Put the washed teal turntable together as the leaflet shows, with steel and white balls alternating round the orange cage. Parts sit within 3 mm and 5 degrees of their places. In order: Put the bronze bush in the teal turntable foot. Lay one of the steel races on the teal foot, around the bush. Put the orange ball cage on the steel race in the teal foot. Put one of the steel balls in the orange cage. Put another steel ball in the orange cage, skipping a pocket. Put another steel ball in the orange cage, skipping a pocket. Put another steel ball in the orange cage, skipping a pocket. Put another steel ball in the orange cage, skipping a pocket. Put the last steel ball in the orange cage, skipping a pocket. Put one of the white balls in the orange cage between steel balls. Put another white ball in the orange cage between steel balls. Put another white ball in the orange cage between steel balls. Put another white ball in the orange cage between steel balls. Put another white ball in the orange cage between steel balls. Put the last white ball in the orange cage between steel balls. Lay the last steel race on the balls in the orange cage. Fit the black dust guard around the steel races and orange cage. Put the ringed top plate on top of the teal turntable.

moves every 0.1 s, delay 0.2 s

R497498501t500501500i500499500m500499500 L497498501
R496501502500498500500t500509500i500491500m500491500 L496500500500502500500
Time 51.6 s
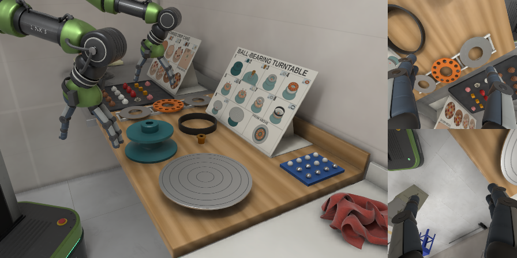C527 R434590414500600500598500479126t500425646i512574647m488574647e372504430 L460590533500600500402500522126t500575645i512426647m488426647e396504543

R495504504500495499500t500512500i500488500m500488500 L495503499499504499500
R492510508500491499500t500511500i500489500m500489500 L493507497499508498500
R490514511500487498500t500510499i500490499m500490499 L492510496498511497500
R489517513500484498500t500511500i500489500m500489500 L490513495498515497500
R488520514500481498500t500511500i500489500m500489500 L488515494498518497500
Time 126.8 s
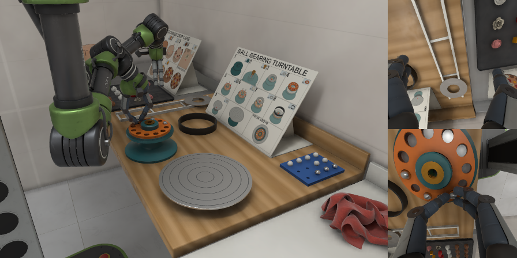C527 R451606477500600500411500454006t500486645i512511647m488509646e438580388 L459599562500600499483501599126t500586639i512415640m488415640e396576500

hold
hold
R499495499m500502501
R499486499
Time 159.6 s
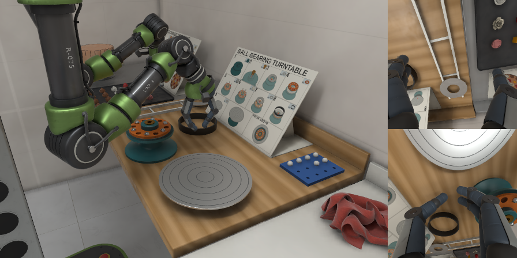C527 R505602456499600500403499475017t500482645i512517647m488517647e435580391 L459599562500600499483501599126t500586639i512415640m488415640e396576500

R564510485500517499500
R563511485499517499500
R563511485499517499500
R563511486499518499500
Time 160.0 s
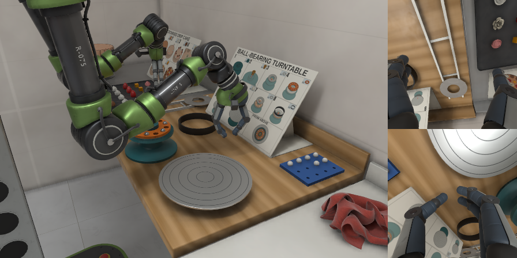C527 R528605451499600501400499496017t500482645i512517647m488517647e445579400 L459599562500600499483501599126t500586639i512415640m488415640e396576500

R563512486500518499500
R563514486500518498500
R562516486500518498500
R555517487500518499500
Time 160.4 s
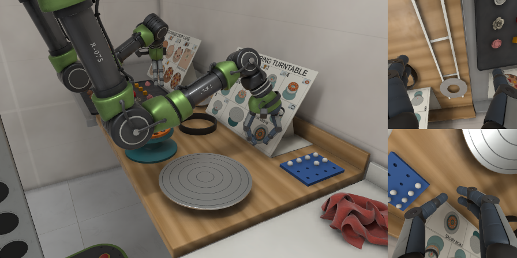C527 R550610446499600500402499517017t500482645i512517647m488517647e459577407 L459599562500600499483501599126t500586639i512415640m488415640e396576500

R545517490500517499500
R530517493500513499500
R516515497499508499500
R505511499
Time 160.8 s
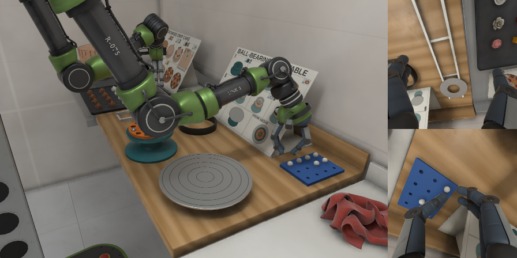C527 R569616442499600500407499538017t500482645i512517647m488517647e474571412 L459599562500600499483501599126t500586639i512415640m488415640e396576500

R500506500500501499500
hold
hold
hold
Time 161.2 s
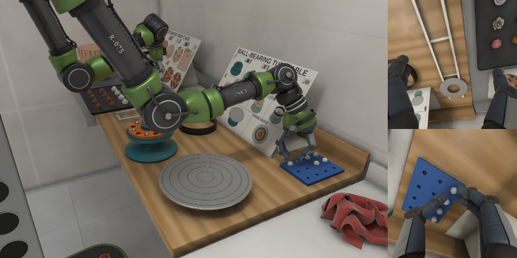C527 R572620441500600500409500542017t500482645i512517647m488517647e477569413 L459599562500600499483501599126t500586639i512415640m488415640e396576500

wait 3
R499505500
R498510500
R498515500
R498514500
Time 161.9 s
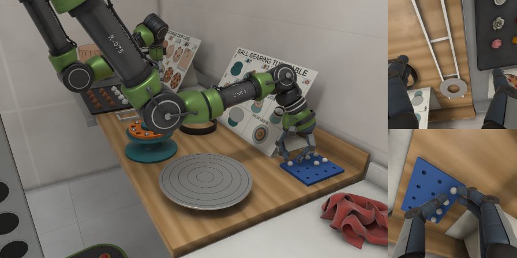C527 R572620441500600500409500542017t500482645i512517647m488517647e477569413 L459599562500600499483501599126t500586639i512415640m488415640e396576500

R499509499
R499504499
hold
hold
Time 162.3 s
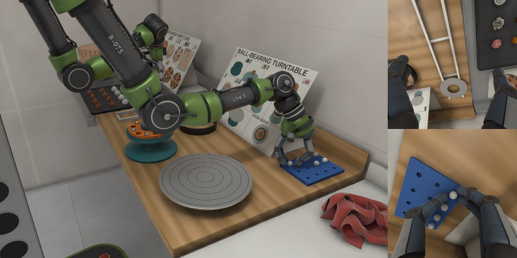C527 R571625442500600500409500542017t500482645i512517647m488517647e477570413 L459599562500600499483501599126t500586639i512415640m488415640e396576500

Ri500501500
Rt500503501i500496500m500495500
Rt500504501i500495500
Rt500504500m500498500
Rt500505500i500495500m500502500
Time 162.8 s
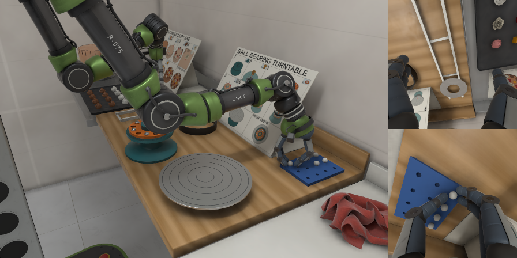C527 R571625442500600500409500542015t500483645i512515647m488515647e477570413 L459599562500600499483501598126t500586639i512415640m488415640e396576500

Rt500506500i500495500
Rt500503500i500499500
Rt500502498i500497498m500496499
Rt500505497i500495497m500493498
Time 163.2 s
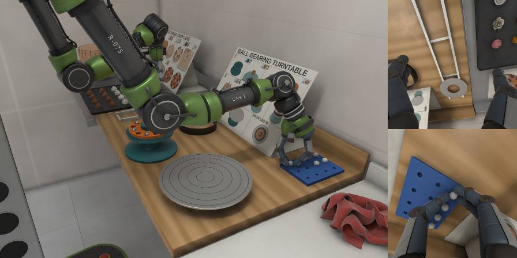C527 R572625441500600500409500542009t500487646i512511647m488516647e477570413 L459599562500600499483501599126t500586639i512415640m488415640e396576500

R498500500t500508496i500493497m500491497
R498491500t500507497m500494498
R497482500500498500500
R488473504500493500500m500496499
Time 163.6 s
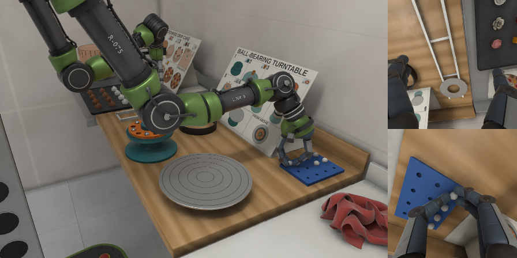C527 R571625442500600500409500542005t500488645i512511646m488511646e477570413 L459599562500600499483501599126t500586639i512415640m488415640e396576500

R475470509500487501500
R460471515500482502500
R448475520501479502500
R442479522501478502500
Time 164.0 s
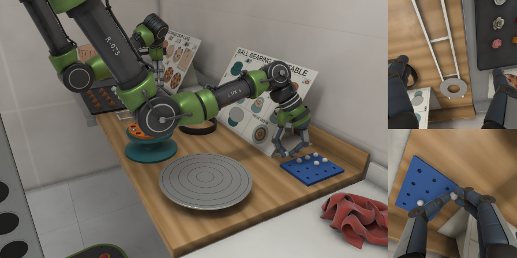C527 R566616443500600500406500533005t500488644i512511646m488511646e474571412 L459599562500600499483501598126t500586639i512415640m488415640e396576500

R439482523501479502500
R438484524500479502500
R438486524500479502500
R437488525500480502500
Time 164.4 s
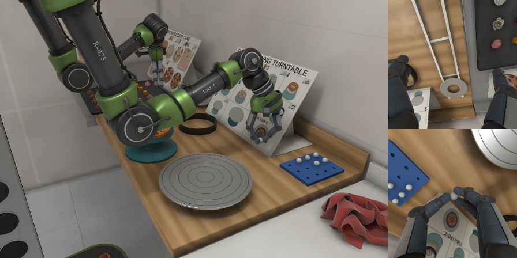C527 R546609451498600500400498508005t500489644i512511646m488511646e461576409 L459599562500600499483501598126t500586639i512415640m488415640e396576500

R437488524500480503500
R437489525500480503500
R437490524500480503500
R437491525500480502500
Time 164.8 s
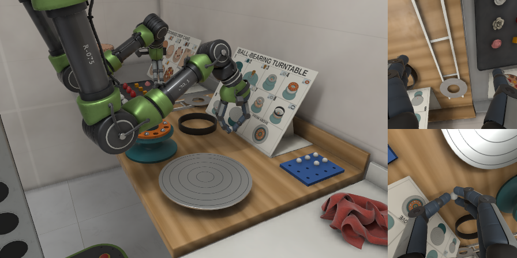C527 R524604460496600499402496483005t500489644i512511646m488511646e450579405 L459599562500600499483501598126t500586639i512415640m488415640e396576500

R437492524500480502500
R437493525499479502500
R437494525499479503500
R436495525499478503500
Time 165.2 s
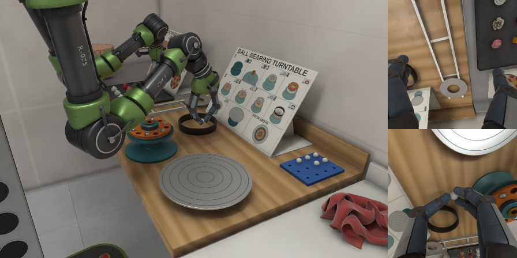C527 R502601469495600497409494459005t500489644i512511646m488511646e442580400 L459599562500600499483501599126t500586639i512415640m488415640e396576500

R438497524500478503500
R444500521500479502500
R453504518499481502500
R469507512499485502500
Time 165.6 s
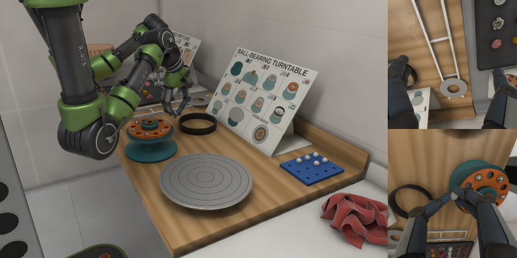C527 R481600477494600494423492437005t500489644i512511646m488511646e439580398 L459599562500600499483501599126t500586639i512415640m488415640e396576500

R483510507500490502500
R493513502501495501500
R497514500
R499510499i500493498m500495498
